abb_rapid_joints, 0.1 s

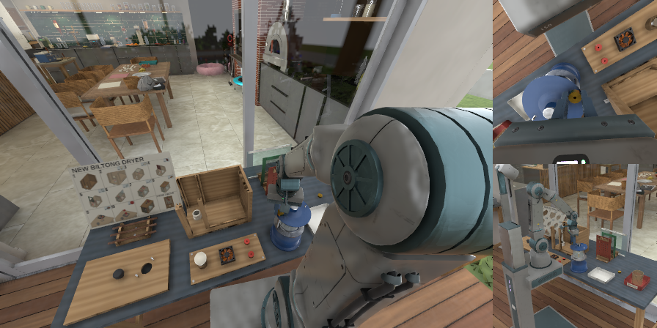R joints 7 -4 -4 140 -1 43 9, 338 -54 219, 1 0 -100, 33 94 0, 23. Torso joints 497. Base. Camera 7 135 758, 75 -14 -65, -18 -98 0
MoveAbsJ [6.7,-4.0,-4.1,140.3,-0.6,43.1,9.1], vmax, fine, tool0;
g_MoveTo 23.4;
Set_torso [497.4];
Set_base [0.0,0.0,0.0];

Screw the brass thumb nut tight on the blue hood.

MoveAbsJ [8.4,-4.0,-2.6,140.3,-0.2,43.1,38.1], vmax, fine, tool0;
g_MoveTo 0.0;
